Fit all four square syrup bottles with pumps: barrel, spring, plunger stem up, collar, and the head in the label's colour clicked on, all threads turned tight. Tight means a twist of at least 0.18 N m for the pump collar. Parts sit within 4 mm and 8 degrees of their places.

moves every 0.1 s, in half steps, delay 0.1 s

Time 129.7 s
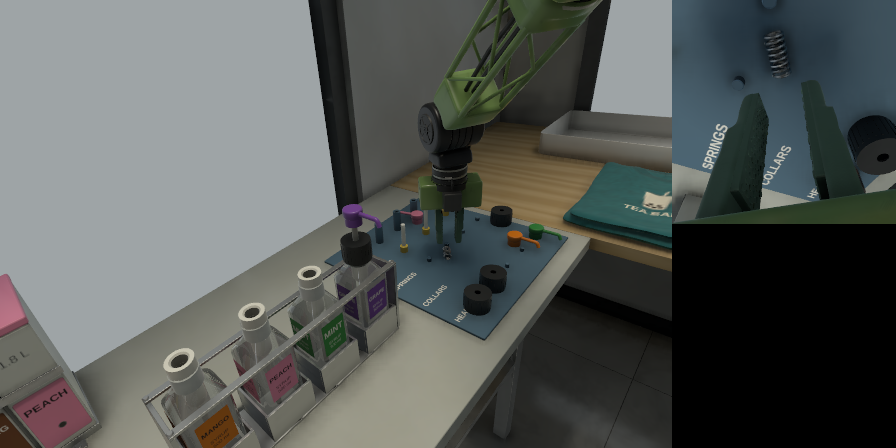C529 R541616422500600500600500491025e565482333

R500552500
R500544500
R500522500
R500508500
hold
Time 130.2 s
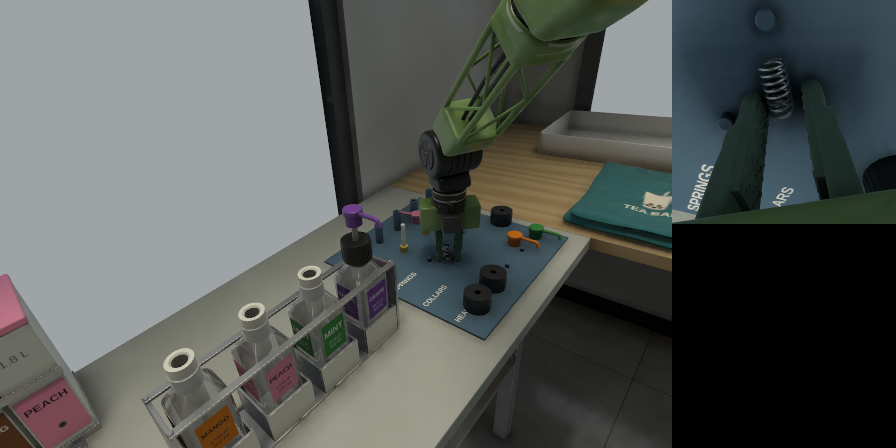C529 R541628423500600500600500491025e564489338

R500500500502500501487
hold
R500500500
hold
hold
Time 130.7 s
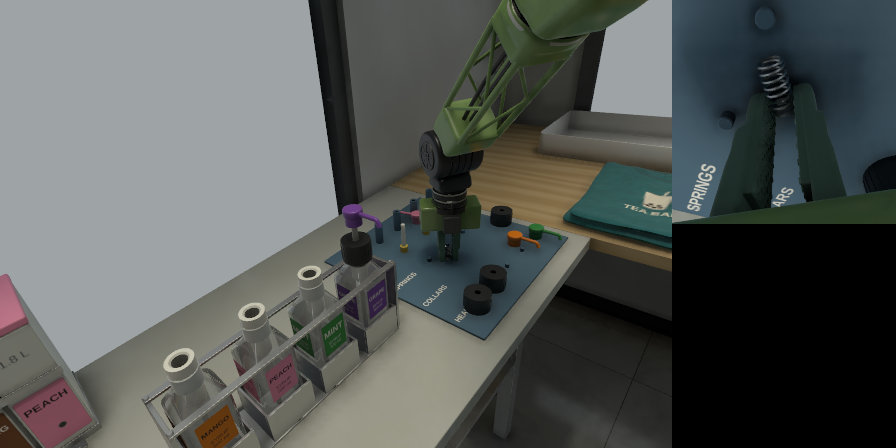C529 R541628422500600501600500491015e564489338

R500500500500500500496
hold
hold
R498472499498500501500
R495440497495502505500
R488408484484512514500
